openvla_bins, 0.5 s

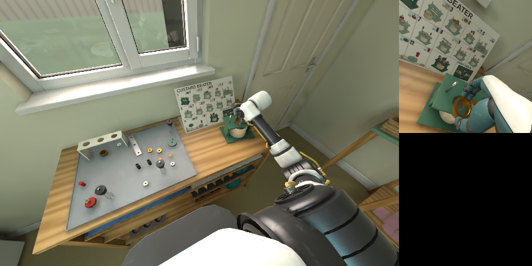R 231 -77 770, 1 67 74, -7 -74 67, 40, tips 14 19 124, 23 73 125, 6 74 125, -11 43 56, -22 42 51. Base. Head -25 48. Camera 1542, 0 -67 -74

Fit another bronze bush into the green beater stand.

131 125 150 129 126 126 67 128 128 128 128 128 128 128 128 128 128 128 128 128 128 128 128 128 128 128 128
